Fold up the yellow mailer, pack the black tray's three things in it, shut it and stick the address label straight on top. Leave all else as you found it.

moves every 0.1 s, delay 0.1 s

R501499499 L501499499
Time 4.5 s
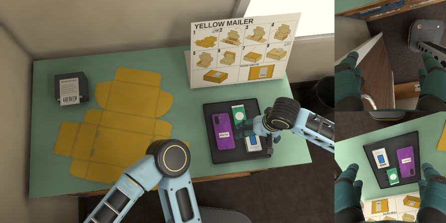C571 R581725308500600500401500512112t519434631i519566631m481566631r481434631e645679267 L452713223500600500599500488112t519566631i519434631m481434631r481566631e503669278

R501497499 L501497499
R501490499e499491500 L501490499e501492501
R501481498e499482500 L501481499e501482500
R501472498e499474500 L501473498e501475500
R501469498e499472500 L501469498e501473500
R501468499e498472500 L501468498e501473500
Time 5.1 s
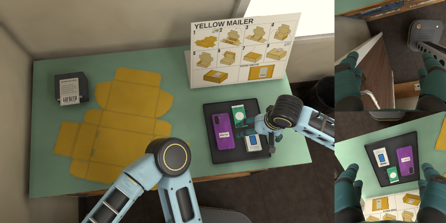C571 R581718308500600500401500512112t519434631i519566631m481566631r481434631e645672267 L452706223500600500599500488112t519566631i519434631m481434631r481566631e503662278

R501471499e499474500 L501470499e501474500
R501474499e499475500 L501474499e501475501
R501477499e500476500 L501477499e501475501
R501483499e500480501 L501483499e501480501
hold
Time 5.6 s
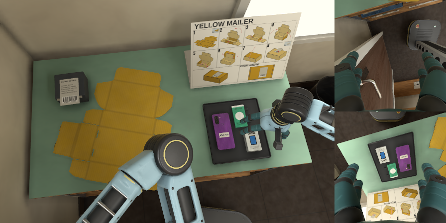C571 R581707308500600500401500512112t519434631i519566631m481566631r481434631e645661267 L452695223500600500599500488112t519566631i519434631m481434631r481566631e503651278

hold
hold
hold
R490499496t500511500i500490500m500490500r500510500 L510492498t500489500i500511500m500511500r500489500
R480499494t500512500i500488500m500488500r500512500 L521483496t500488500i500512500m500512500r500488500
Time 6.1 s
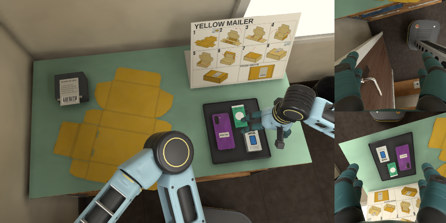C571 R580706308500600500401500512111t519436631i519564631m481564631r481436631e645660267 L453693223500600500599500488112t519564631i519436631m481436631r481564631e503650278

R473499493t500511500i500489500m500489500r500511500 L534472495t500489500i500511500m500511500r500489500e527487500
R475499494t500510499i500490499m500490499r500510499 L544465494t500489500i500511500m500511500r500489500e537480497
R483499495t500511500i500489500m500489500r500511500 L549461493t500489500i500511500m500511500r500489500e540481496
Rt500511500i500489500m500489500r500511500 L550461493t500489500i500511500m500511500r500489500e541482494
Rt500512500i500489500m500489500r500511500 L542468494t500489500i500511500m500511500r500489500e538483492
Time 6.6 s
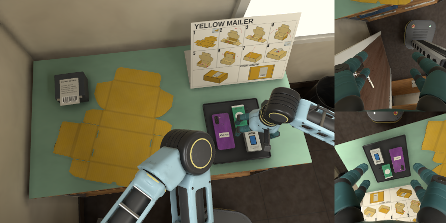C571 R571706306501600499401501512078t519454631i519548631m481548631r481452631e637660268 L467681221499600500599501488078t519546631i519452631m481452631r481548631e514645278

Rt500512500i500489500m500489500r500511500 L531476495t500489500i500511500m500511500r500489500e530487492
R500500499t500512500i500489500m500489500r500511500 L518486496t500489500i500511500m500511500r500489500
Rt500512500i500489500m500489500r500511500 Lt500488500i500511500m500511500r500489500
Rt500512500i500488500m500488500r500512500 Lt500488500i500512500m500512500r500488500
Rt500512500i500488500m500488500r500512500 Lt500487500i500512500m500512500r500488500
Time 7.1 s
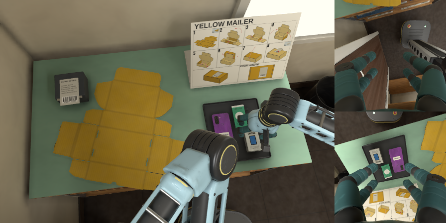C571 R571706306500600500401500512041t519474631i519531632m481531632r481469632e637660268 L477674220500600500599500488042t519527632i519469632m481469632r481531632e525640275

Rt500512500i500487500m500487500r500513500 Lt500487499i500513499m500513499r500487499
Rt500506500i500487500m500487500r500513500 Lt500494499i500513499m500513499r500487499
Rt500505500i500494500m500494500r500506500 Lt500495500i500506500m500506500r500494500
Ri500494500m500494500r500506500 Li500505500m500505500r500495500
R502499497t500507498i500492497m500492497r500508497 L501499498t500496499i500505498m500505498r500495498
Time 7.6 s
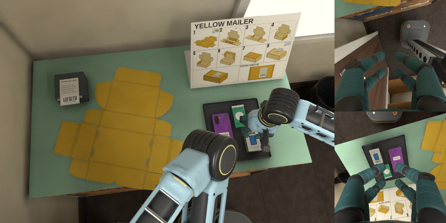C571 R571706306500600500401500512015t519485631i519517632m481517632r481483632e637660268 L477674220500600500599500488016t519515631i519483631m481483631r481517631e525640275

Rt500501500i500497500m500497500r500503500 L502498497t500489495i500517493m500517493r500483493
Rt500499500 Lt500500501i500502500m500502500r500498500
L502499498t500503502i500498502m500498502
Ri500501500m500501500r500499500
R501499499 Lt500502500
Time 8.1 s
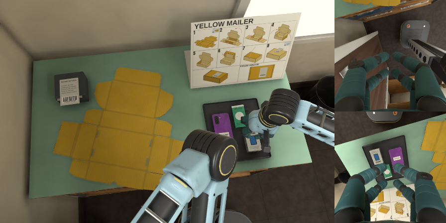C571 R571706306500600500401500512011t519486631i519514631m481514631r481486631e637660268 L478673220500600500599500488008t519513631i519489630m481488630r481511630e525640275

hold
L500499499
L499498499498501501500
L495495499495503502500
L491492500491506504500
L486489502487508506500e504520508
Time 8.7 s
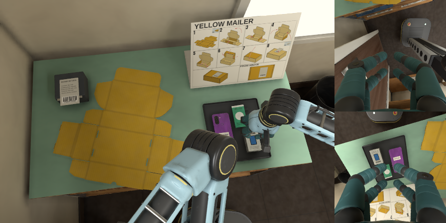C571 R571706306500600500401500512012t519486631i519514631m481514631r481486631e637660268 L476672220498600495599501485011t519514631i519487631m481487631r481513631e525641276

L481486506483511508500e505527510
L476483510478514509500e505535512
L471481516474518510500e507540511
L467480524470521510500e509546510
L464480534466524510500e508554508
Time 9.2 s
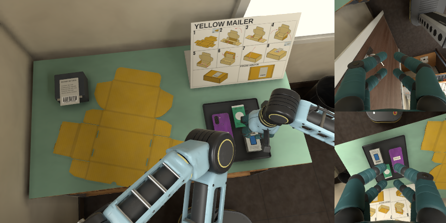C571 R571706306500600500401500512012t519486631i519514631m481514631r481486631e637660268 L466666223485594469594505467011t519514631i519487631m481487631r481513631e527651279

L462483545462527509500e509560506
L461490557458531508500e510567500
L461502570455534505500e510573494
L463518581452536502500e510577487
L466540589449538498500e508579479
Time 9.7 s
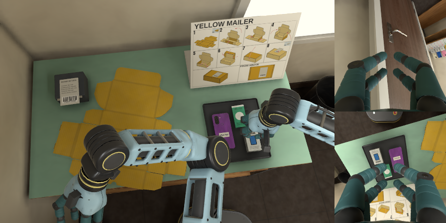C571 R571706306500600500401500512012t519486631i519514631m481514631r481486631e637659268 L448662248452557433570479432011t519514631i519486631m481486631r481513631e530682280

L470565593447540494500e508580470
L474592590444541490500e508579460
L475610590439546489500e507575451
L475599599437555495500e505562452
L482565612441563503500e504544460
